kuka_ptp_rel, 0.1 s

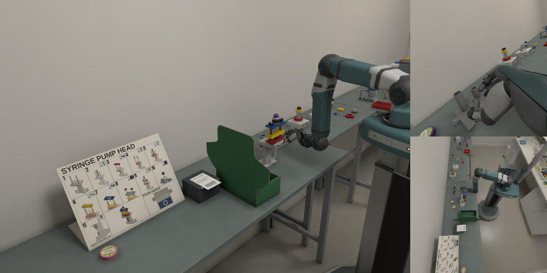R joints 92 78 106 -81 69, 79 -582 90, 54 -75 -39, -76 -63 15, 11, tips 17 29 106, 17 65 108, 6 44 74. Torso joints 778. Base. Camera 1110 591 763, -41 -82 -39, -89 46 -4

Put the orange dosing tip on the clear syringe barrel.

PTP_REL {A1 -0.44, A2 2.68, A3 -4.37, A4 2.68, A5 2.39}
GRIP(10.8)
